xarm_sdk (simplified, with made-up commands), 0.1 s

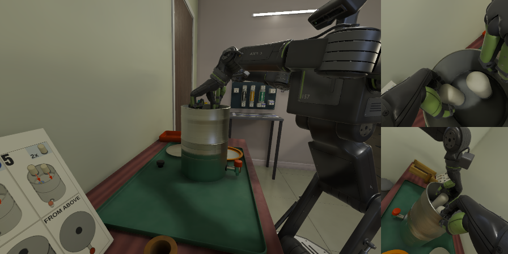R 436 -198 280, 20 17 -97, 73 63 26, 0, tips 15 41 124, 24 53 126, 6 54 125, -10 43 56, -22 42 51. L 542 -103 254, 0 0 -100, -86 52 0, 39, tips 15 -9 124, 15 -84 125, 7 -44 73, -10 -41 64, -22 -40 58. Base. Camera 766 503 359, -28 -93 -23, -96 28 1
right.set_servo_cartesian([436.3, -197.9, 280.3, 164.9, 0.3, 130.7])
right.set_gripper_position(0)
right.move_thumb(15.2, 41.2, 123.8)
right.move_index(24.0, 53.5, 125.8)
right.move_middle(5.6, 53.9, 125.3)
right.move_ring(-10.2, 42.9, 56.1)
right.move_little(-21.9, 41.7, 50.8)
left.set_servo_cartesian([541.7, -102.9, 253.9, 179.8, 0.0, -121.1])
left.set_gripper_position(347)
left.move_thumb(14.9, -9.4, 124.3)
left.move_index(15.2, -83.6, 125.4)
left.move_middle(6.6, -43.6, 72.9)
left.move_ring(-9.6, -40.6, 64.1)
left.move_little(-21.6, -39.6, 57.9)
base.move(0.0, 0.0, 0.0)

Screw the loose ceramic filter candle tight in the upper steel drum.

right.set_servo_cartesian([436.5, -198.0, 279.2, 165.0, 0.3, 130.7])
right.set_gripper_position(2)
right.move_thumb(17.2, 64.2, 112.8)
right.move_index(20.0, 37.5, 117.8)
right.move_middle(5.0, 40.5, 118.2)
right.move_ring(-10.5, 42.4, 55.8)
right.move_little(-21.5, 41.7, 50.7)
left.set_servo_cartesian([542.9, -104.0, 255.7, 179.8, 0.0, -95.6])
left.set_gripper_position(343)
left.move_thumb(14.9, -10.4, 124.3)
left.move_index(15.3, -84.2, 125.5)
left.move_middle(6.6, -43.7, 73.3)
left.move_ring(-9.6, -40.6, 66.1)
left.move_little(-21.5, -39.6, 58.4)
base.move(0.0, -0.1, 0.0)
